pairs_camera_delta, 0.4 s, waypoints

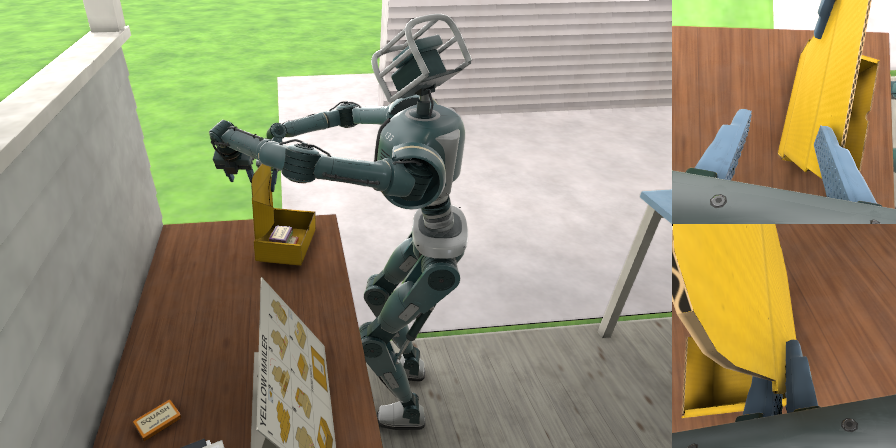R -232 -128 1779, -8 97 -23, -99 -6 9, 5. L -298 -146 1592, 9 51 85, 99 4 -13, 55. Base. Camera 1839, 0 -83 -56

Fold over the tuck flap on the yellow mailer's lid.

R: position x=+0 y=+1 z=+1 rotation rx=+0.1 ry=+0.0 rz=+0.1 grip=-5 | L: position x=-10 y=-2 z=-2 rotation rx=+0.3 ry=-1.2 rz=-0.1 | base forward=+0 left=+0 turn_left=+0.0
